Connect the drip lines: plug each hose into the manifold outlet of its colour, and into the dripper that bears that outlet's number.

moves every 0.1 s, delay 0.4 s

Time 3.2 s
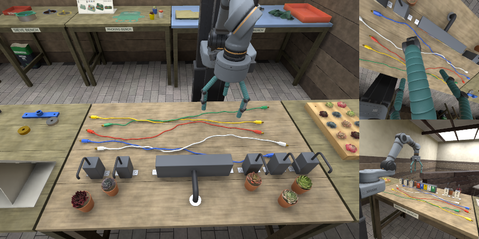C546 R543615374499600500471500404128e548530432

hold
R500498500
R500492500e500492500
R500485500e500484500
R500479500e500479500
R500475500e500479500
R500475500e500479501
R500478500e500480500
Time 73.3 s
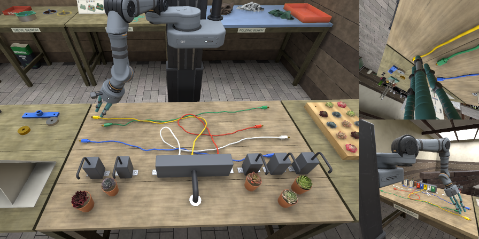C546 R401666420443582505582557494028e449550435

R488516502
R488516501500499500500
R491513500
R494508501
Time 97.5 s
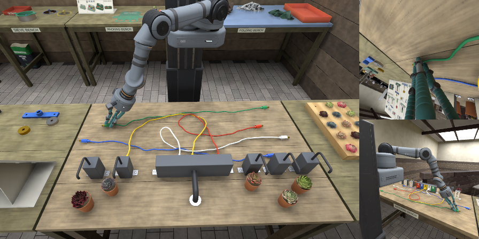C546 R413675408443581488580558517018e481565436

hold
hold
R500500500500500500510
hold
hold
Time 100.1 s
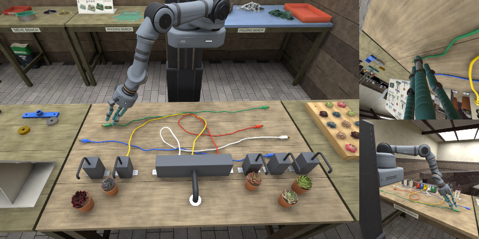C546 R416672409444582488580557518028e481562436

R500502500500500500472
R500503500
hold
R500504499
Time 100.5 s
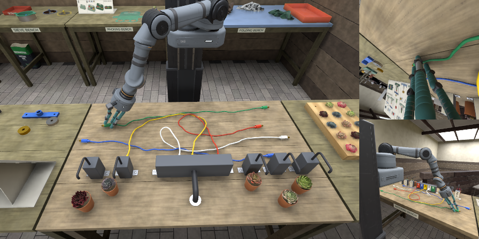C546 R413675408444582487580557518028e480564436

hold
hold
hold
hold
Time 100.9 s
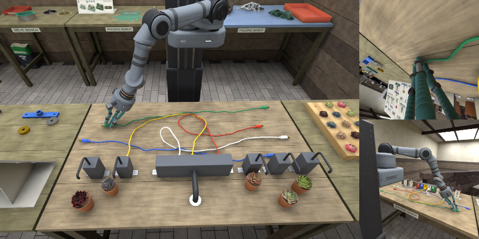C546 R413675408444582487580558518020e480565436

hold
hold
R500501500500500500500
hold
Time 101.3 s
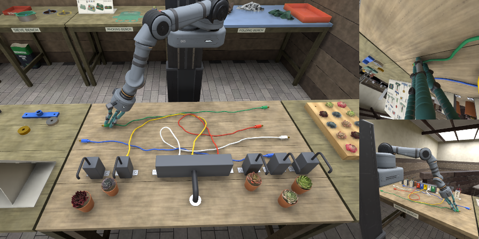C546 R413675408443581487579558518018e481565436

hold
hold
R500500500
hold
hold
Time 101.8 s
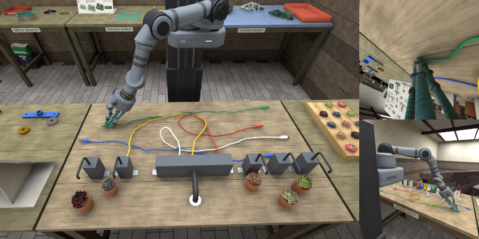C546 R413675408443581487579558518017e481565436

hold
R500500500500500500510
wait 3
R501499500
R505496501500500499500
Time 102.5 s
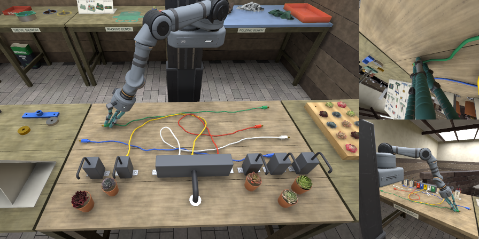C546 R413675408443581487579558518022e481565436

R509491502
R511485502
R512482502
R509485502
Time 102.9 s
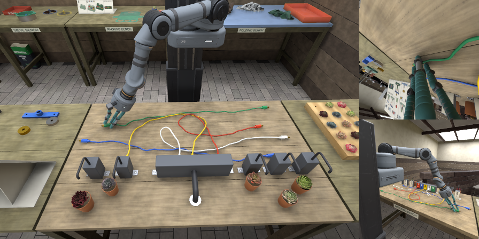C546 R414674408443581487579558518028e481564436

R506491501
R502496501
R501499500
hold
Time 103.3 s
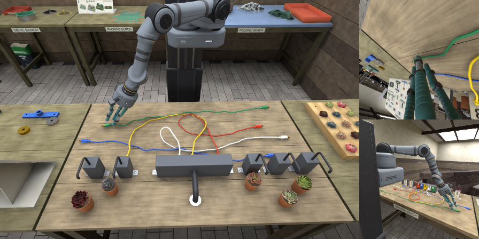C546 R418668409444582487580558518028e485556438

hold
R499501500
R496506499
R492512498
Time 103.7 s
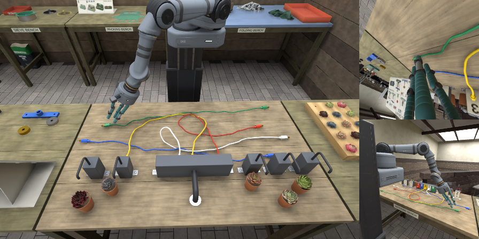C546 R419666410444582487580558518028e485555438

R489517498
R488517497
R491513498
R495508499
R498504499500499500500
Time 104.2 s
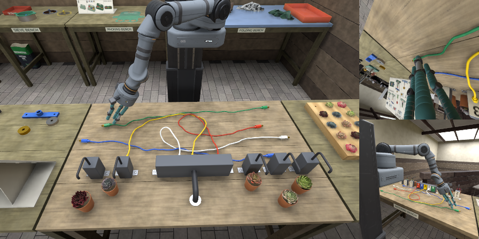C546 R417670409444582487580558518028e483560436

hold
hold
R500501500500500500472
R500502500
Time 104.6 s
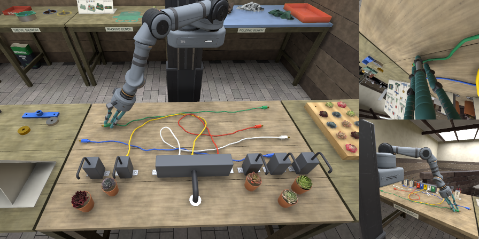C546 R414675408444582487580558518028e480564435

hold
R501503500
hold
hold
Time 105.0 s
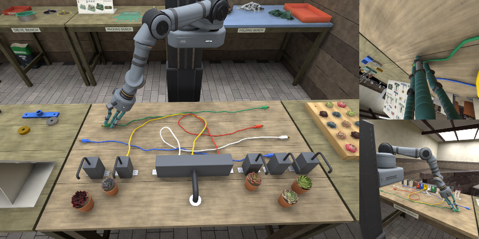C546 R414675408444582487580558518024e480564436

hold
hold
hold
R500500500500500500500
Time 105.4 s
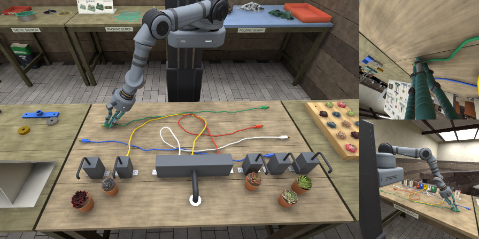C546 R413675408443581487579558518018e480565436

hold
hold
hold
R500500500500500500510
hold
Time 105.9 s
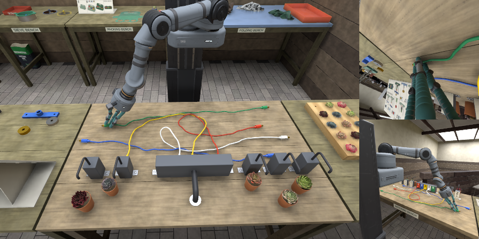C546 R413675408443581487579558518018e481565436

hold
hold
R501499500
R506495501500500499500
R510489502
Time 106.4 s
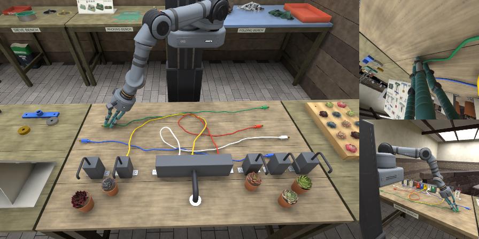C546 R413675408443581487579558518028e481564436

R512484502
R512483502
R509487501
R505492501
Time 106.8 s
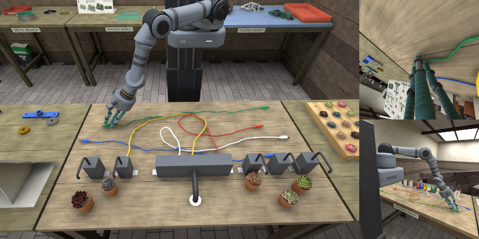C546 R415673408444582487580558518028e482561436

hold
R500499500
hold
hold
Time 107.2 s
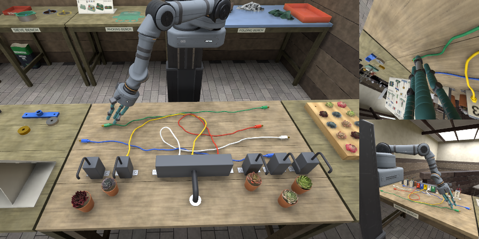C546 R419667409444582487580558518028e485555437

hold
R498507500
R495513500500499500500
R492517499
R491516498
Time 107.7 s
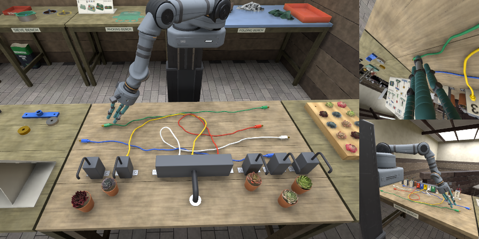C546 R419666409444582487580558518028e485555437

R493513498
R495508499
R497504499
R499501500
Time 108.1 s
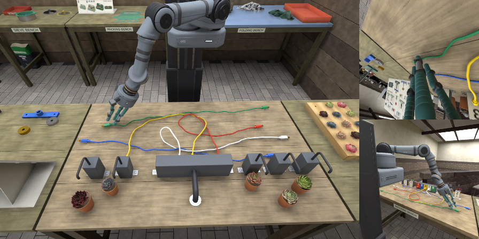C546 R417672409444582487580557519028e482562436

hold
hold
R500501500500500500472
R499502500
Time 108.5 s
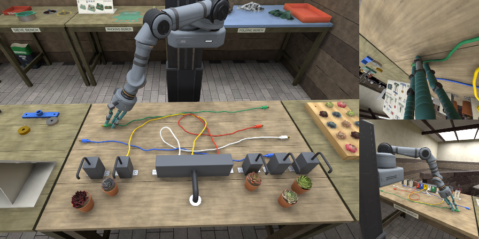C546 R415675408444582487580557519028e481564436

hold
R500503500
hold
R503504500
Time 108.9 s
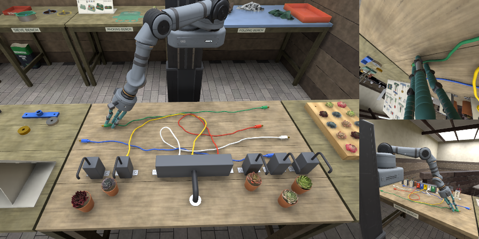C546 R415675408444582487580558519022e481564436

hold
hold
R503500500
R503495500
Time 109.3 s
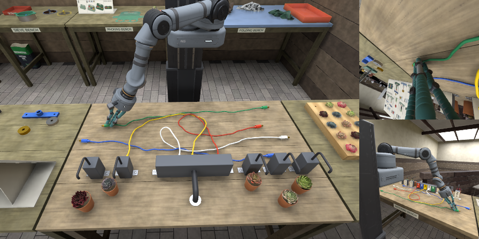C546 R414674408443581487579558518013e481564436

R501488500
R500485501
R500488501
R500492500
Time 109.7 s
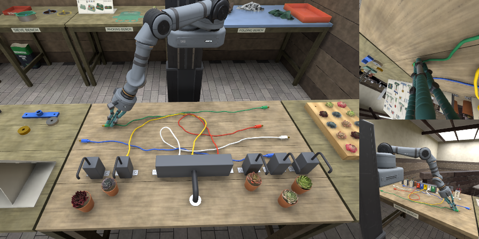C546 R415674408444582487580558519012e481563436

hold
hold
R500500500
hold
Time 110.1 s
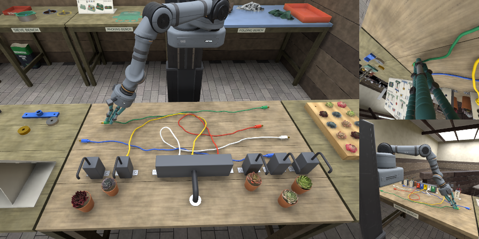C546 R415668408444582487580557519012e481558436

R500498500
R500493500
R501487500500499500500
R502480500499497498500
R502474500498495496500
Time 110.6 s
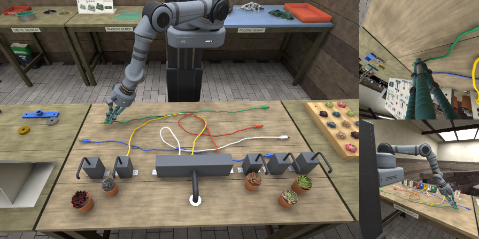C546 R415668408444582487580557519012e481557436

R502471498497491493500
R504470497496487491500
R506471496496485490500
R508472495496485490500
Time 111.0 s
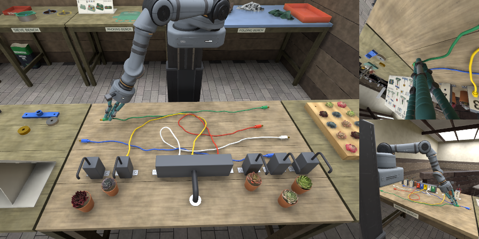C546 R416660408447583483580556521012e482549439

R510473493497485489500
R512475491498484488500
R516479489498484488500
R519483487499484489500
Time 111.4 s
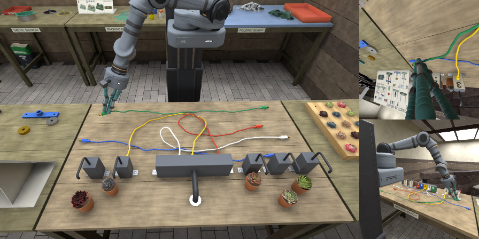C546 R418647407463588470581546535012e480538447

R523485484500484489500
R526489481501484489500
R530497478502484491500
R534504475503483494500
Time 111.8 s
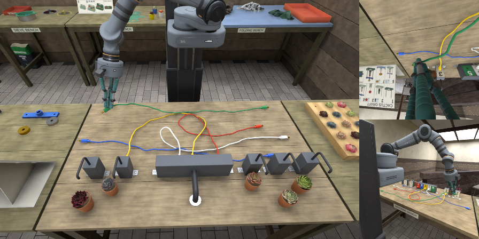C546 R425637403486592463578534553012e476530448

R538508474504484497500
R541509474503485501500
R541510476502486506500
R542510479500487510500
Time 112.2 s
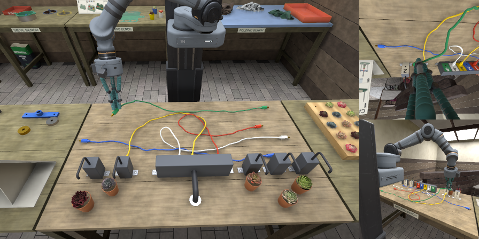C546 R438635394506594466566522572012e474530441

R541510481496488512500
R541510483494488512500
R540510486492489511500
R538511487491489511500
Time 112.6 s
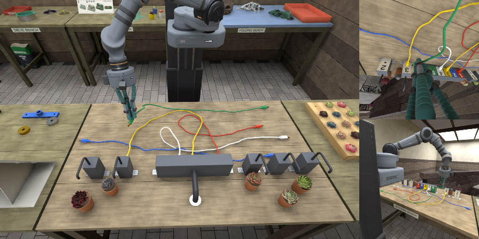C546 R456640384506595470547524585012e486530434

R536514488490489510500
R535518487489488508500
R530524485489487507500
R523529483490487505500
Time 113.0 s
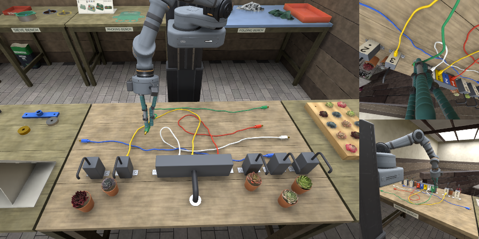C546 R474645378497591459527541587012e503534439

R514532481492488503500
R506531481494490502500
R502526483496494501500
R501519485498497500500
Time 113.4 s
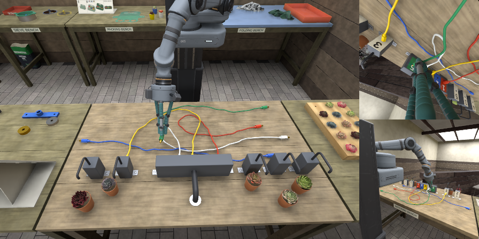C546 R487655373497583445506555583012e512552449

R501510487
R500504490e501508493
R500501495e501506498
R500500498e502504502
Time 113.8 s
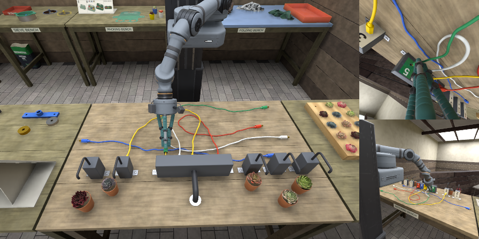C546 R489666366502580440498560580012e512569449

Re500503500
hold
R500500499
hold
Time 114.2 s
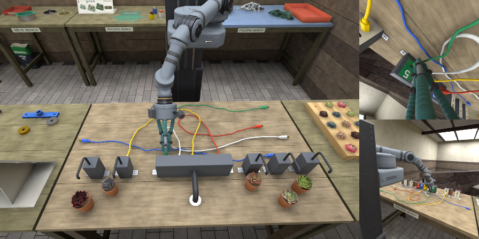C546 R489667363502580440497560580012e512572447

hold
hold
hold
hold
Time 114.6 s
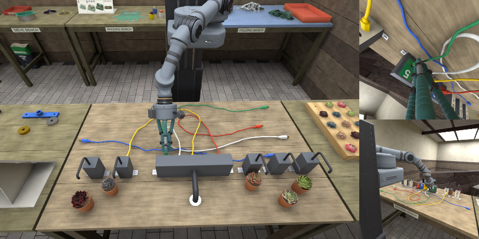C546 R489667363502580440497560580012e512572447

R500499499501499500500
R501498497502498500500e501499497
R501499496
R500500496
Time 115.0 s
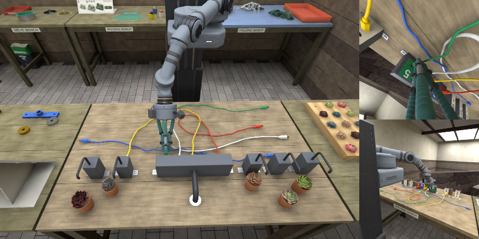C546 R489667363502580440497560580012e512572447

R500500496
R501499495
R500500495
R499500494
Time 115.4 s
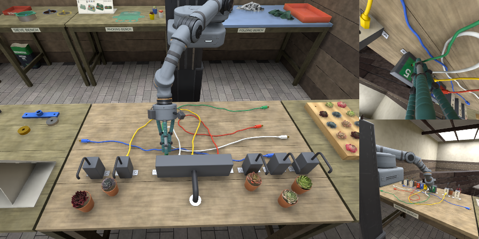C546 R489667362503581441496559581012e512572445

hold
hold
hold
R500500493
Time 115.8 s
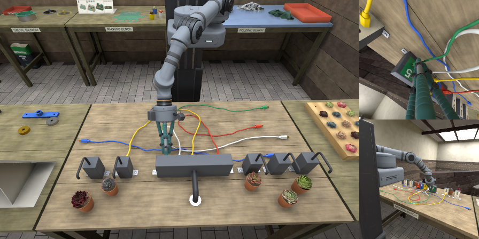C546 R489667360503581442496558581012e512573443

R501500489
R501501487e502505493
R501501485e503508494
R501501482e503511493
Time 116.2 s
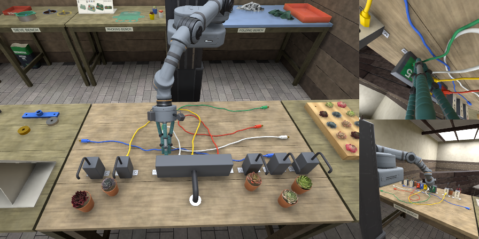C546 R489667359503581442496558581012e512573443

R501501482
R501501478
R501501474
hold
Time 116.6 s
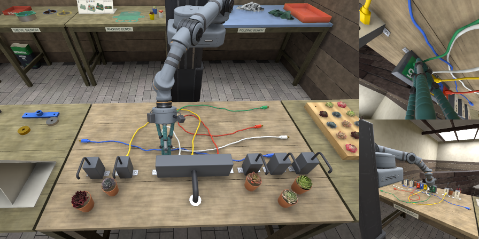C546 R489667357503582443496557582012e513574440

hold
R501502483
R500502491
R500502497
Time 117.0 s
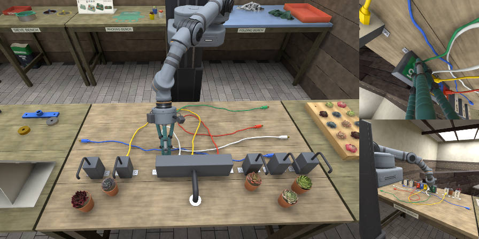C546 R489667357503583444496556583012e512573438

R500502502
R500502503
R500502503
hold
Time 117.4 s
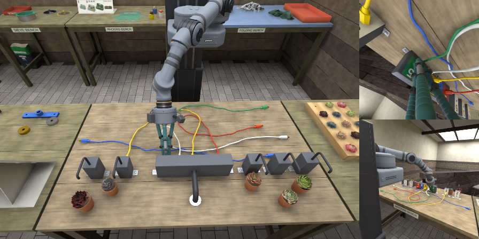C546 R489667357503581442496558581012e513574442

hold
R500500500500500500500
hold
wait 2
R500500500500500500516
